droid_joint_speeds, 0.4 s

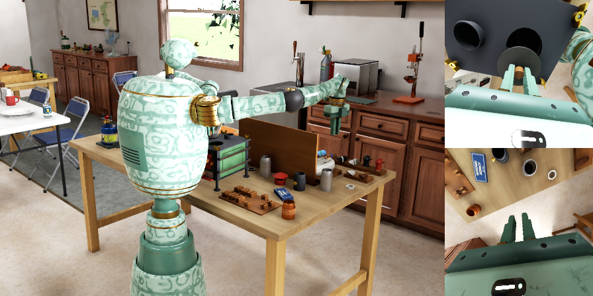R joints 106 47 -97 47 134 -117 141, 571 -479 319, 0 0 -100, 98 -20 0, 14. L joints 102 28 -97 123 -119 101 -22, 350 76 250, 0 1 -100, -100 -9 0, 19. Torso joints 379. Base. Camera -1141 -1494 872, 67 67 -31, 71 -71 0

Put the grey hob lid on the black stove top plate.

[0.00, 0.00, 0.00, -0.01, 0.00, 0.00, -0.01, 0.87, -0.01, -0.04, 0.01, -0.02, -0.01, -0.02, 0.01, 1.00, 0.000, 0.000, 0.000, 0.000]
